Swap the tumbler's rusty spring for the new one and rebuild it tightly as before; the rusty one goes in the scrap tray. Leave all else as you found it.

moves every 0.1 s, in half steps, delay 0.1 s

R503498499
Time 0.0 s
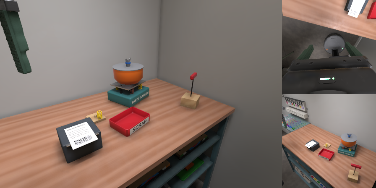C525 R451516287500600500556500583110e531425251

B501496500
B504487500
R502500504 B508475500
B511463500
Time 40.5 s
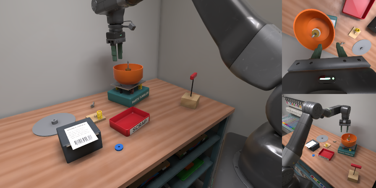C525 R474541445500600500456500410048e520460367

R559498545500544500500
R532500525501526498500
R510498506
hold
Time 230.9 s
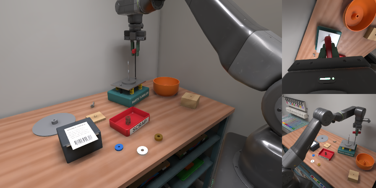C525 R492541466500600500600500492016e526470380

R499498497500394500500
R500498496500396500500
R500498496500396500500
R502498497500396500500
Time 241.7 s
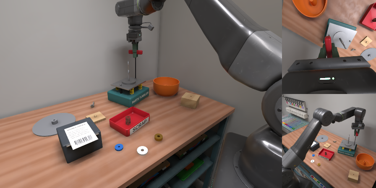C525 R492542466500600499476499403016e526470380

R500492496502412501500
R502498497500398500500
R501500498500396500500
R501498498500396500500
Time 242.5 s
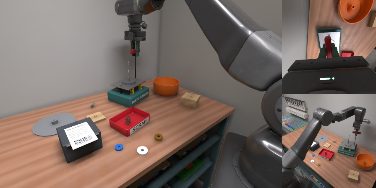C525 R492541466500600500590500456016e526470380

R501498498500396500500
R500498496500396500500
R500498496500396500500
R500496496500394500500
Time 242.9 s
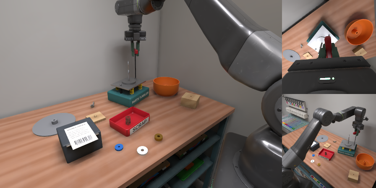C525 R491541466500600500594500534016e526470380

R501498498500394500500
R501498498502396501500
R502498497502396501500
R502496497501394498500
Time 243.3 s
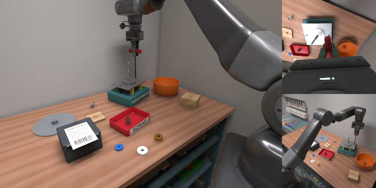C525 R491541466500600500541500591016e526470380

R502498497501394498500
R499500497500396500500
R500498496500396500500
R502498497500396500500
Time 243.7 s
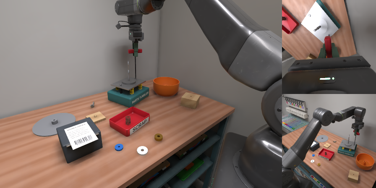C525 R492541466500600500453500588016e526470380

R502496497502394501500
R501498498502394501500
R499498497500396500500
R499498497500396500500
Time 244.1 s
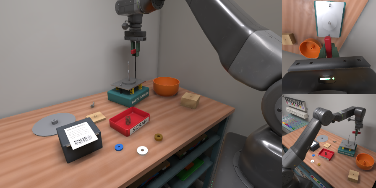C525 R492541466500600500404500527016e526470380

R502498497500402500500
R502504497500440500500
R501508498500480500500
R501506498
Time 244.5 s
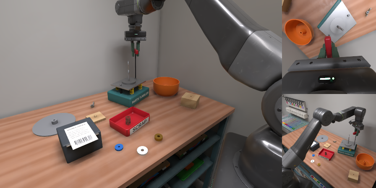C525 R492542466500600500404500471016e526470380

hold
hold
R500500496502546501500
R500500496500590500500
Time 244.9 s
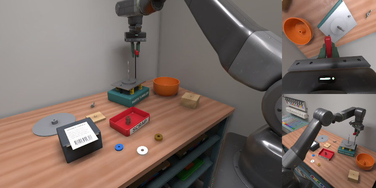C525 R492543465499600500401499485016e526470380

R499500497500604500500
R499500497500606500500
R499500497500606500500
R499500497500606500500
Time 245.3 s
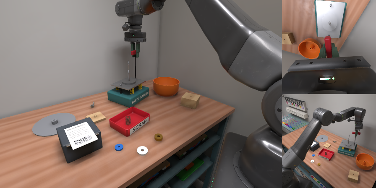C525 R492543465500600500421500561016e526470380

R499500497500606500500
R499500497500606500500
R501500498500606500500
R501500498500606500500
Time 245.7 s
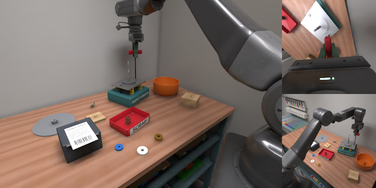C525 R492543465500600500480500598016e526470380

R501500498500606500500
R499500497500606500500
R499500497500606500500
R499500497500606500500
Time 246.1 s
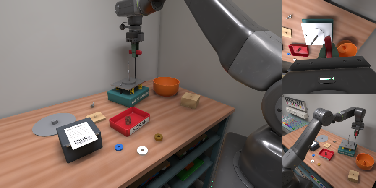C525 R491543466500600500565500576016e526470380

R501500498500606500500
R502500497500606500500
R502500497502606501500
R500500496500606500500
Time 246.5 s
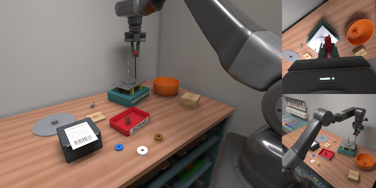C525 R492543466500600500599500515016e526470380

R499500497500604500500
R499500497500604500500
R501500498500606500500
R501500498499606502500
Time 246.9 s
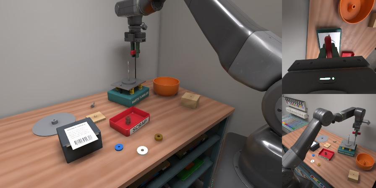C525 R492543466500600500572500431016e526470381

R502500497502606501500
R500500496502606501500
R499500497500606500500
R501498498500598500500
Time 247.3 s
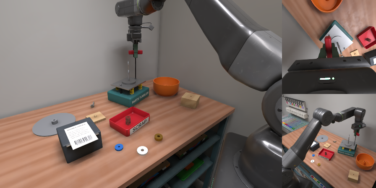C525 R492543466500600500500500400016e526470380

R501492498500556500500
R502486497502504501500
R500486496502454501500
R499492497502418501500
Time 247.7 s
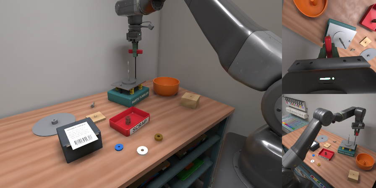C525 R492541466500600500483500401016e526470380

R499498497500402500500
R501500498500400500500
R501498498500402500500
R500498496501402498500
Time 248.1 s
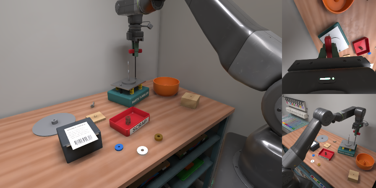C525 R492541466499600500554500416016e526470380

R500498496501402498500
R500498496500400500500
R501498498500400500500
R501498498500402500500
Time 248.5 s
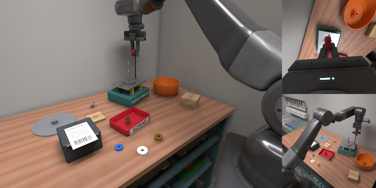C525 R492541466500600500599500485016e526470380

R500498496500402500500
R500498496500400500500
R500496496500400500500
R502498497500402500500
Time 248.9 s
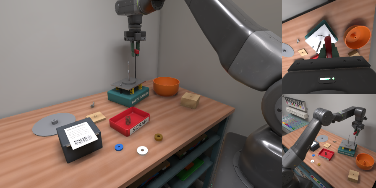C525 R491541466500600500587500550016e526470380

R501498498502402501500
R501498498503400499500
R500498496501400498500
R500498496500402500500
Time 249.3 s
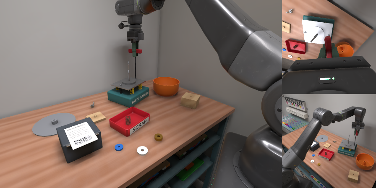C525 R492541466500600500529500596016e526469380

R501498498500402500500
R502498497500400500500
R500498496500400500500
R500498496502408501500
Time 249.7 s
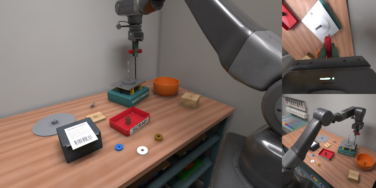C525 R492542465500600500446500584016e526470380

R501504498502444501500
R501508498500482500500
R501506498
hold
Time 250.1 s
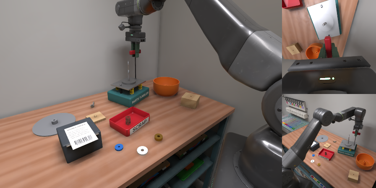C525 R492543466500600500427500568016e526470380

hold
R500500496500544500500
R499500497500588500500
R499500497500604500500
